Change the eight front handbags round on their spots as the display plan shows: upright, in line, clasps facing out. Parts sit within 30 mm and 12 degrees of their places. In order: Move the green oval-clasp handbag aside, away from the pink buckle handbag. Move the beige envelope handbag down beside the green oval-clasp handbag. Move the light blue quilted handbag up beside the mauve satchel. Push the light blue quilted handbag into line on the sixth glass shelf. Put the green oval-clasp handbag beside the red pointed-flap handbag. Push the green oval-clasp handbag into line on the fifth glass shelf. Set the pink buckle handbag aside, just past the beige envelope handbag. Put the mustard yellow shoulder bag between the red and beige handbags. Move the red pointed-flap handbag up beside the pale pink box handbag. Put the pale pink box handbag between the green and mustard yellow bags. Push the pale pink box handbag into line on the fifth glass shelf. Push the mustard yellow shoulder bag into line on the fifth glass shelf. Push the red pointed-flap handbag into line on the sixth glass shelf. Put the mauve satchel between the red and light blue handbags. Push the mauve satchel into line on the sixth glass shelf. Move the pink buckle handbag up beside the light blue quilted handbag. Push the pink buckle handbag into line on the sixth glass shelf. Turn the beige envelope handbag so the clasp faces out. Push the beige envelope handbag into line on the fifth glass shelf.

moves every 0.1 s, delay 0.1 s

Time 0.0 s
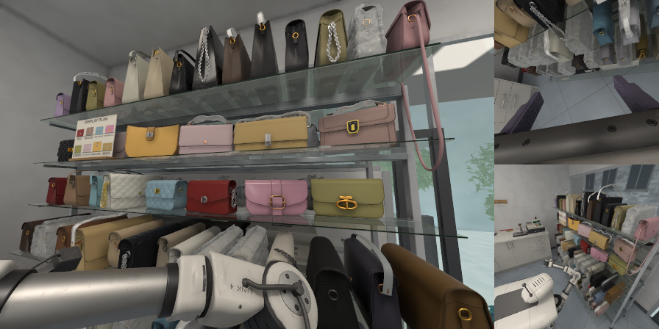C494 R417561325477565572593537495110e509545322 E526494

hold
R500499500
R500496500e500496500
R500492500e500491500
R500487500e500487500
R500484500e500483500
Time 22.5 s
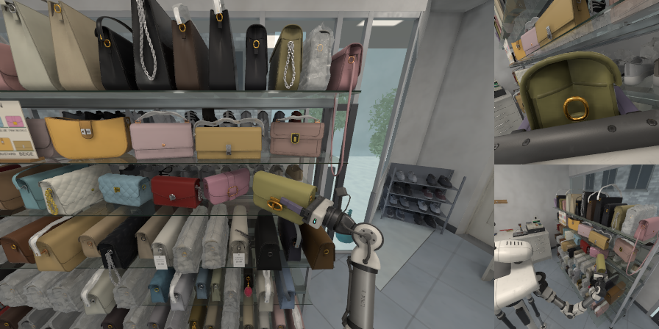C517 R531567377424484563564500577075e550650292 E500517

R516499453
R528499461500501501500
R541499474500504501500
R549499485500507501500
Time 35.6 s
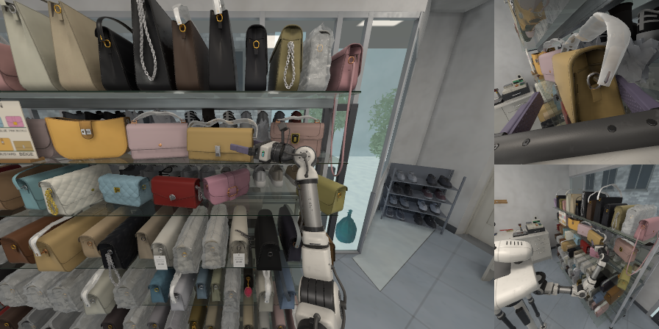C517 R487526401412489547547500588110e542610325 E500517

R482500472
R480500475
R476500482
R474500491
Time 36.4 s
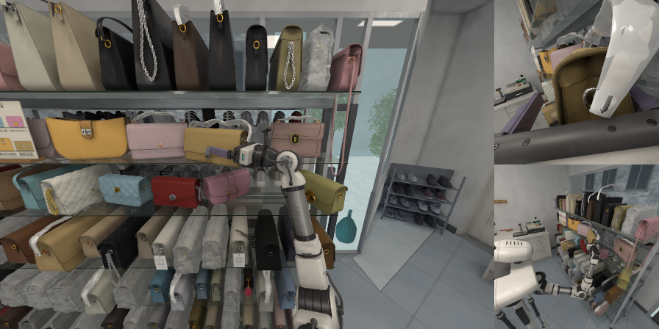C517 R473526395412490546547500588109e540613326 E500517

R497500512
hold
R499500501
R499500501500500500460
R499500501500500500460e495502502
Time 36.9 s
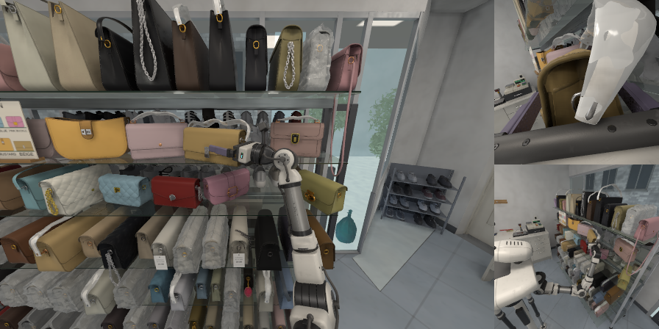C517 R473526398412489546547500588109e539611327 E500517

R499500500500500500460e497502501
hold
R500500500500501500460
R500500500500501500460
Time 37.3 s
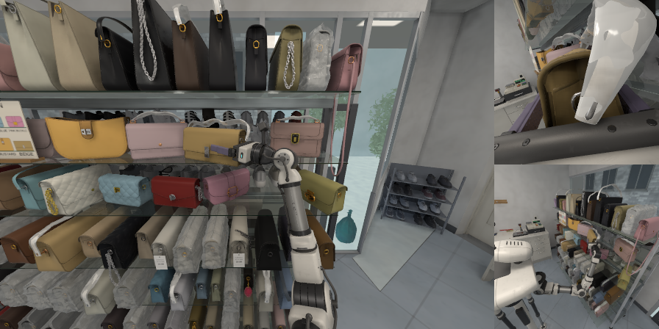C517 R473526398412490546547500588079e538612327 E500517

R499500500500500500460
R499500500500500500460
R500498500501500501490
R500489500502500504490
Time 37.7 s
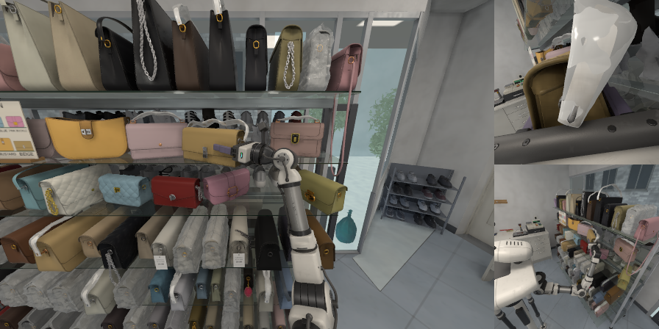C517 R473526398412490547547500588065e538611327 E500517

R500479500504500507490
R500473499505500508500
R500473499505500508500
R501482499504500507500
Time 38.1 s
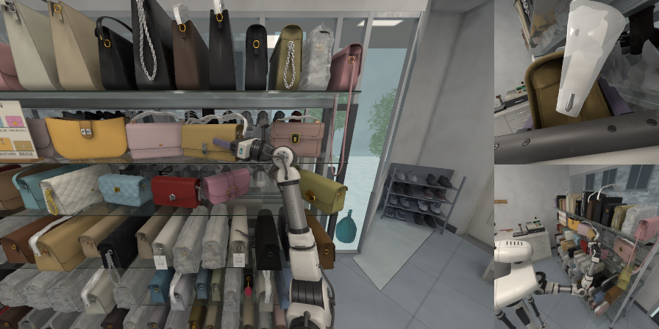C517 R472520398413482546547500588065e536610328 E500517

R501492499
hold
hold
hold
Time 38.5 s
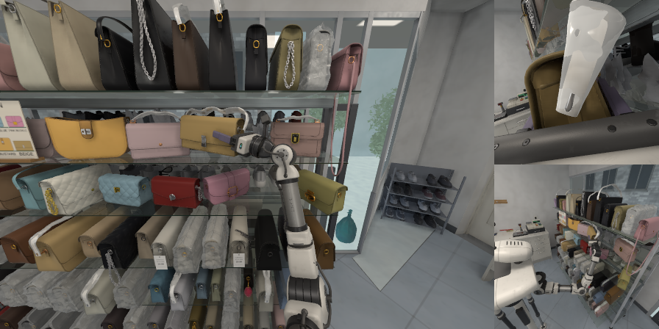C517 R473516398414476546547500588065e535610329 E500517

hold
R508499483499500499500
R516500465498500497500
R515498451499499498500e520508487
R506498447e514511489
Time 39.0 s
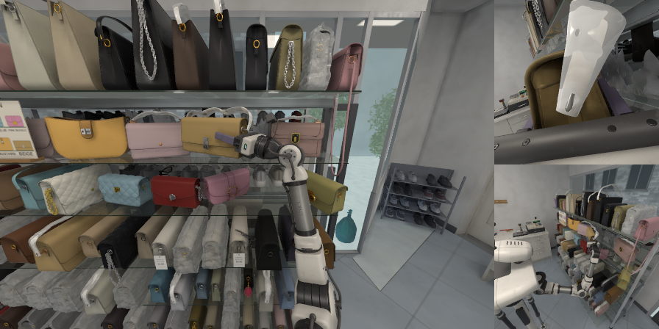C517 R477516386413480546547500588065e541611325 E500517

R500499446e512512489
R501500446e513511488
R510505448e515514484
R518513453501502501500e516520480
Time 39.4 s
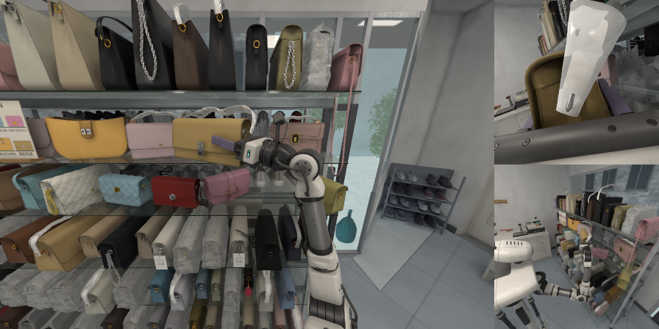C517 R478517367413481545546500589065e546615321 E500517

R528522467501504501500e515528476
R535530480501506501500e512534473
R540534489500507501500e508538471
R542535492500508501500e504538470
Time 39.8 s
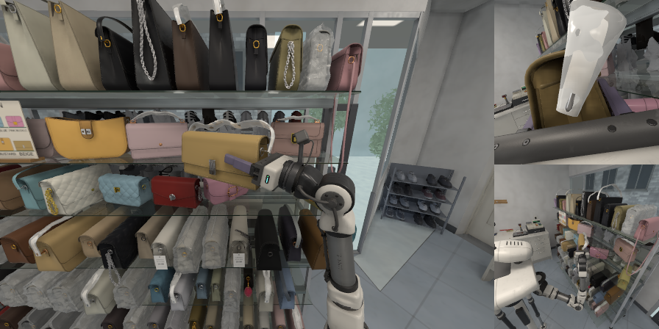C517 R490527354416481551552500585065e553625312 E500517

R542534492501508501500e500537470
R542535493501508501500e497536470
R541535493501507501500
R541535493500507501500
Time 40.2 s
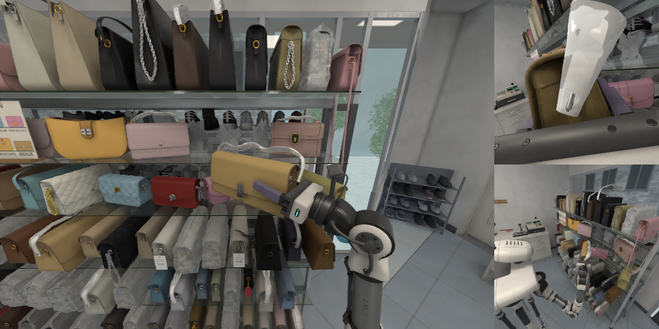C517 R510544351423481561562500578065e553644296 E500517

R541534493500508501500
R541534493501508501500
R541535493501507501500
R541535494500507501500
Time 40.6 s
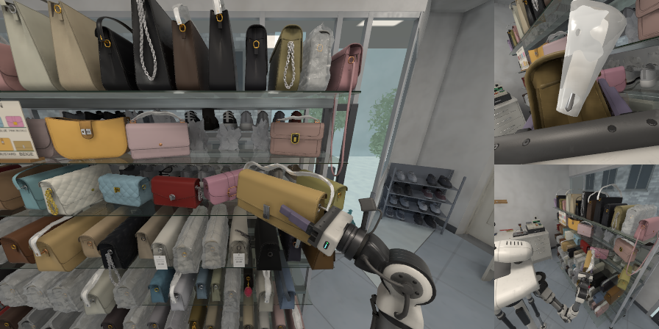C517 R528559349431480569571500571065e549656283 E500517

R541534493500508501500
R538532493501508500500
R524520496
R509507499
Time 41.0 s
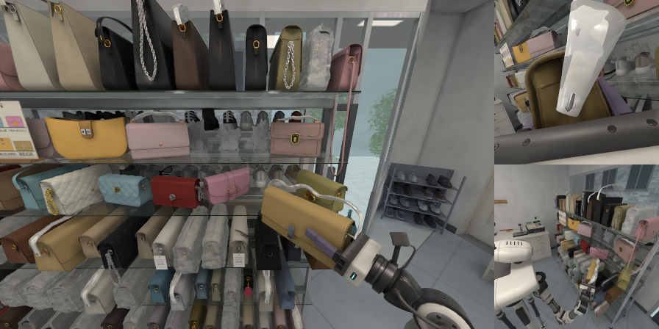C517 R542571347438481576577500563065e545662276 E500517

R500499500
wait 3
R499498500
hold
hold
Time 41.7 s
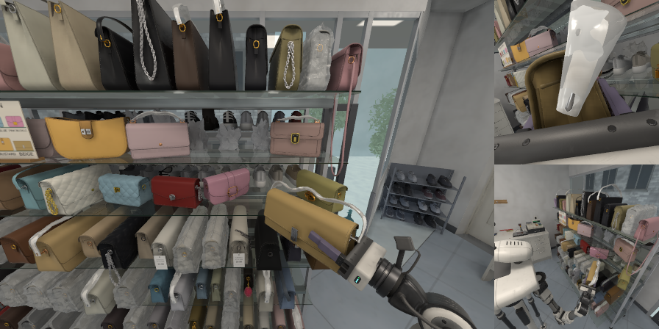C517 R543572347438481576577500564065e545663275 E500517

hold
R501498519501503501500
R503498538501506501500
R503499548501507501500
R504500547501507500500
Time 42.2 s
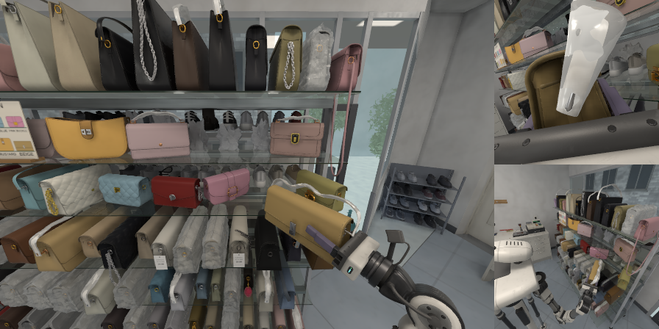C517 R543572354441480578580500560065e545662278 E500517

R504499546501508500500
R504499547501508500500
R504499547501507501500
R504499547501507501500
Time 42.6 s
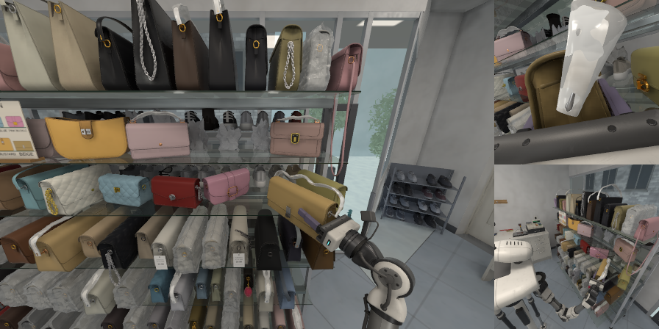C517 R545572376451480585587500550065e544659286 E500517

R504499546501507501500
R503500546500507500500
R500501543500506500500
R497503537
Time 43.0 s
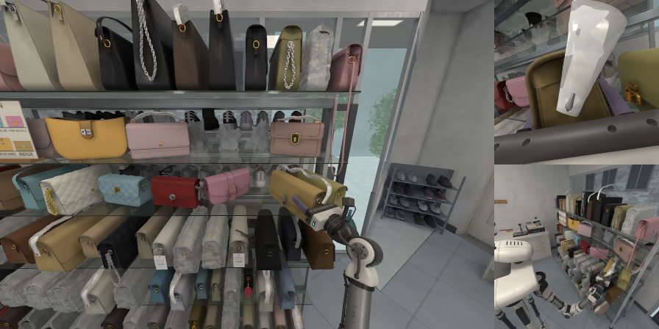C517 R546572396459481589591500541065e544654293 E500517

R495509525499501499500
R497514513497501498500
R500516504496501498500
R500516501496500499500
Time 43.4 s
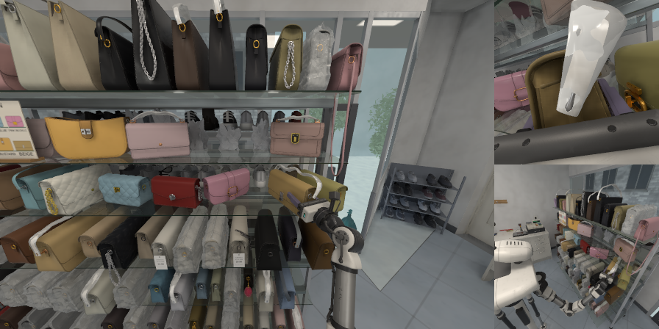C517 R545577405461485591592500539065e543654295 E500517

R499513500
R499507501
hold
hold
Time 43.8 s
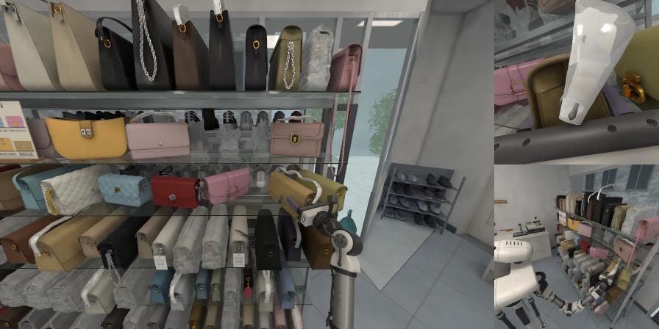C517 R545580405461487591592500539065e543655295 E500517

R499503501497500499528
hold
R499503501498499499500
R500501500
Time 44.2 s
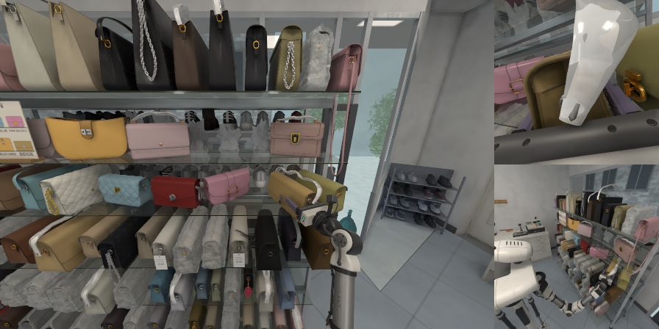C517 R544581405461489592592500539082e543654295 E500517

hold
hold
R504500491
R510500476
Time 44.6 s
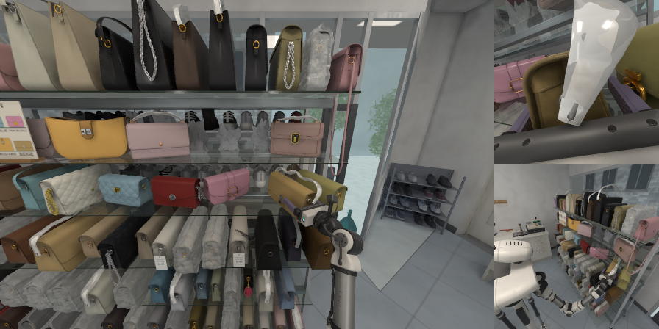C517 R545581404461489591592500540093e543654294 E500517

R516500463
R517500459
R517501459500500500517e500510483
R517502459499500499500
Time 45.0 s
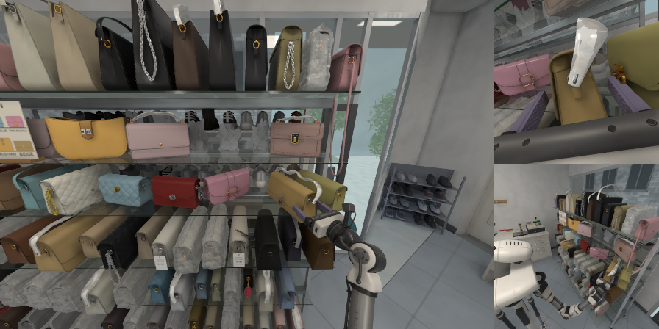C517 R552581388461489591592500539093e544659286 E500517

R518506457496500498500
R519509454492500497500
R515510463492500497500
R508505482
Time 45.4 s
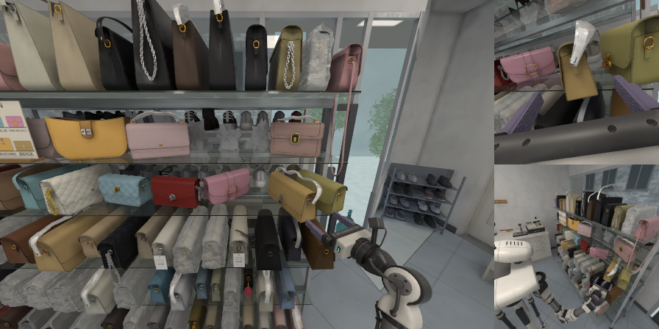C517 R559584372461497592592500539110e546660280 E500517

hold
R500500501
hold
hold
hold
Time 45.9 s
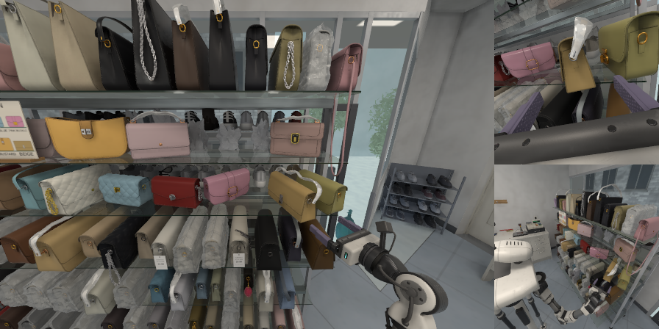C517 R560585370461499592592500539110e547660278 E500517

R500501501
hold
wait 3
B500503500
B500507500
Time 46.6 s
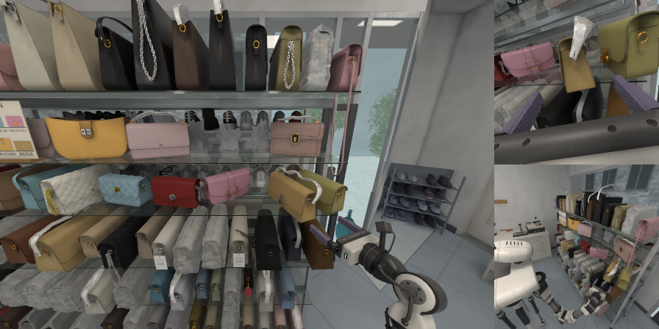C517 R560585370461499592592500539110e547660278 E500517

B500511500
B500514500
B500518500
B500521500
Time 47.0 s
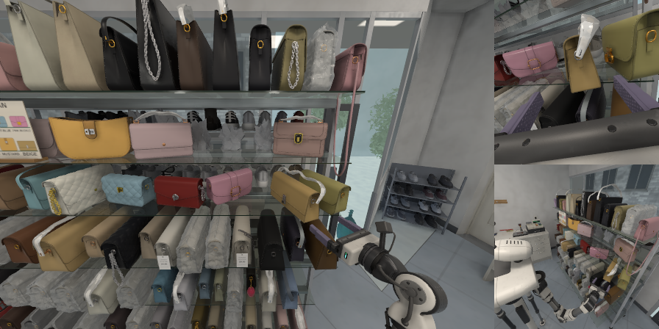C517 R560585370461499592592500539110e546660278 E500517

B500525500
R500500500 B500528500
B500531500
B500533501
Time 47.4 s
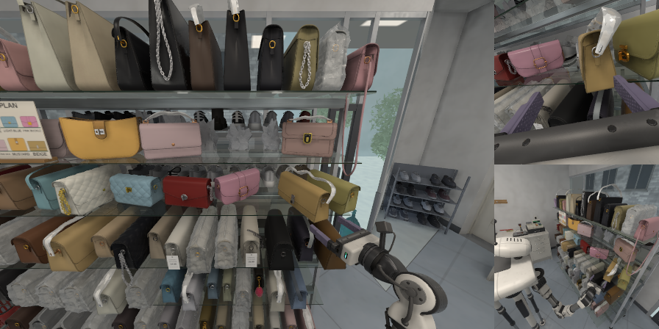C517 R560585370461499592592500539110e545660278 E500517

B500535501
B500538500
B500540500
B500542500
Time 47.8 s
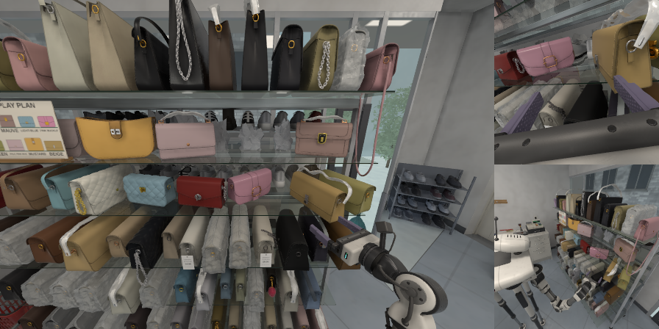C517 R560585370461499592592500539110e545660278 E500517

B500543501
B500545501
B500546501
B500546500
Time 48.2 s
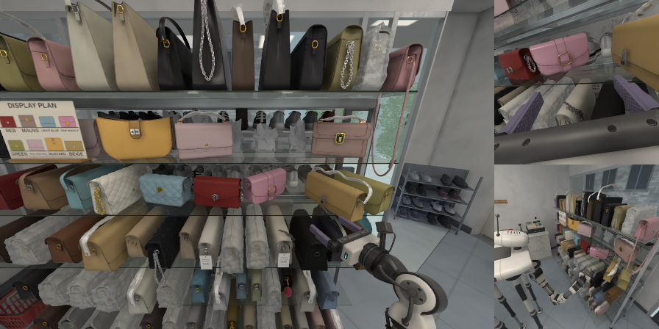C517 R560585370461499592592500539110e547660278 E500517

B500546500
B500546500
B500547500
B500546500
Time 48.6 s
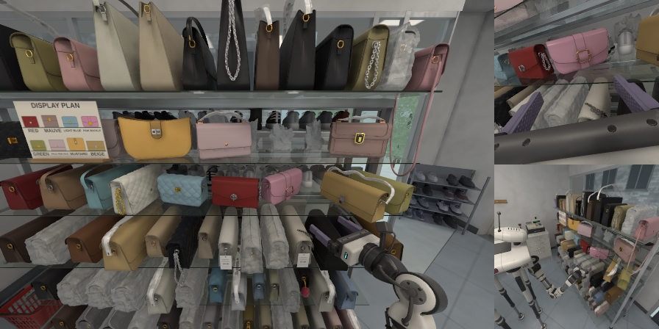C517 R560585370461499592592500539110e545660278 E500517

B500545501
B500544501
B500543501
B500541500
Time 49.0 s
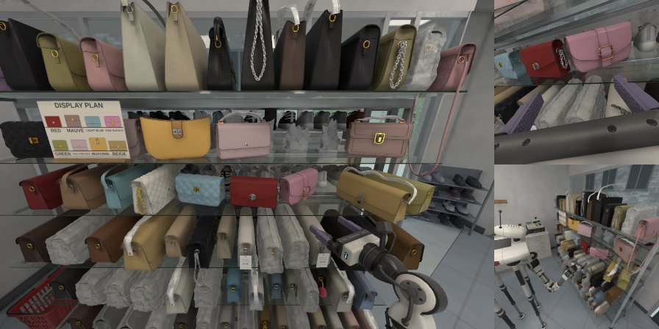C517 R560585370461499592592500539110e545660278 E500517

B500539500
B500537500
B500534500
B500531500
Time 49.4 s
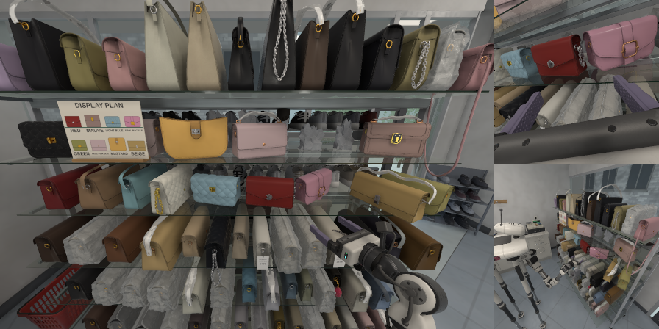C517 R560585370461499592592500539110e547660278 E500517

B500529500
B500526501
B500523501
B500519500
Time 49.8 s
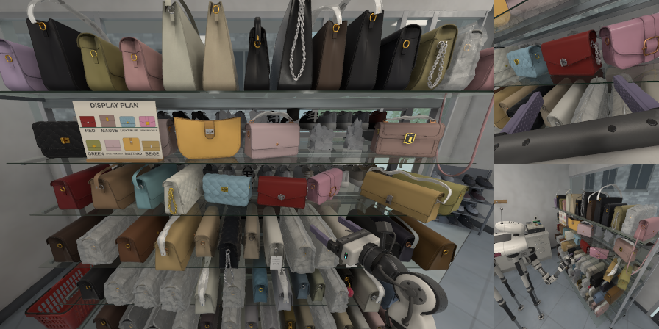C517 R560585370461499592592500539110e547660278 E500517

B500516500
B500512500
B500509500
B500505500
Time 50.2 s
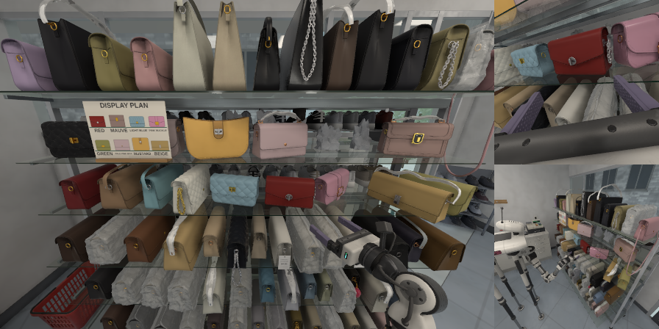C517 R560585370461499592592500539110e547660278 E500517

hold
hold
hold
hold
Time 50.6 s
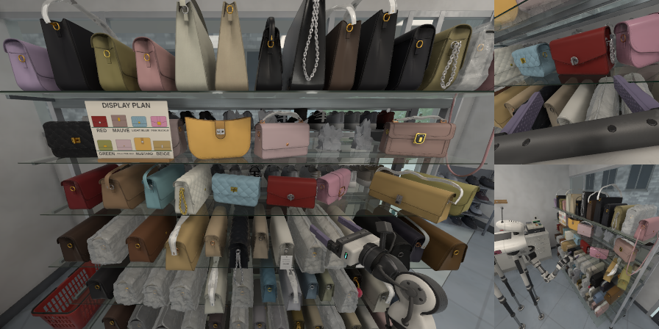C517 R560585370461499592592500539110e547660278 E500517

hold
R481499508500501500500
R462497516500503500500
R450497520500504500500
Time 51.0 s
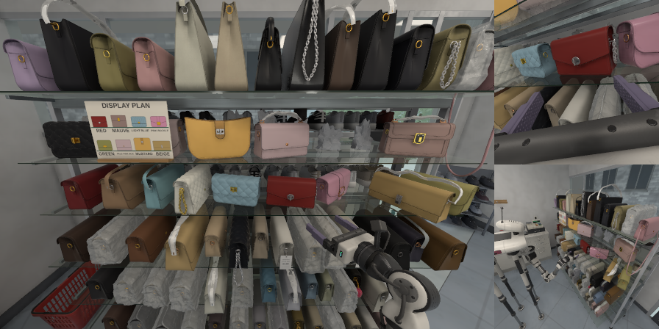C517 R555585372462499592592500538110e546661279 E500517

R451496519500504500500
R452496518500503500500
R453496519500503500500
R452497519500503500500
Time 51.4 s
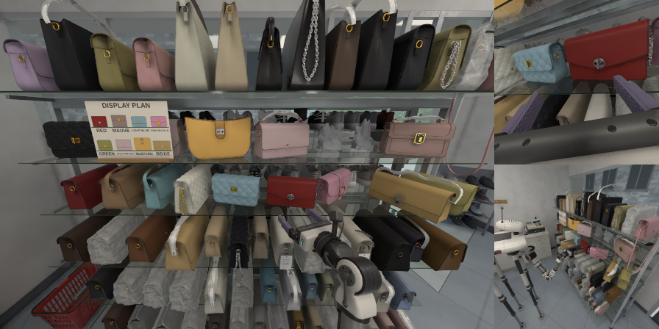C517 R535583380467500594594500533110e539663283 E500517

R452497519500503500500
R452497518500503500500
R453497519500504500500
R452497519500504500500
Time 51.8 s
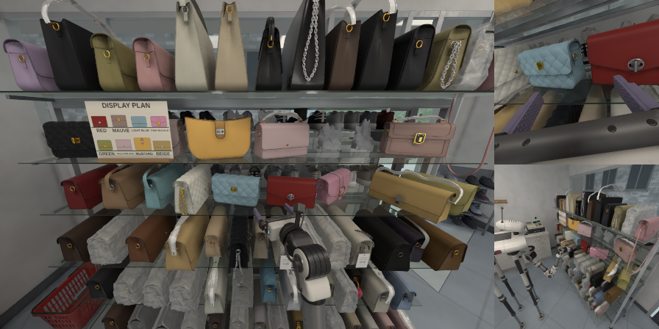C517 R514582387471500596596500529110e533664289 E500517

R455497518500503500500
R472498511
R490499504500501500500
hold
